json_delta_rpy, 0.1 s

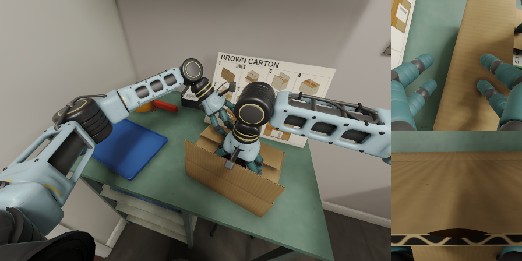R 404 -3 107, 0 0 -100, 24 97 0, 112, tips 19 -66 131, 19 67 131, -19 65 131, -19 -66 131. L 539 30 136, -9 -71 -70, -99 2 12, 53, tips 19 35 131, 19 -34 131, -19 -34 131, -19 35 131. Base. Head 18 46. Camera 130 26 513, 66 22 -72, 31 -95 0

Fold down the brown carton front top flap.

{"left": {"position": {"x": 0.1, "y": -0.6, "z": -2.0}, "rotation": {"roll": 0.1, "pitch": 0.7, "yaw": 0.0}}}
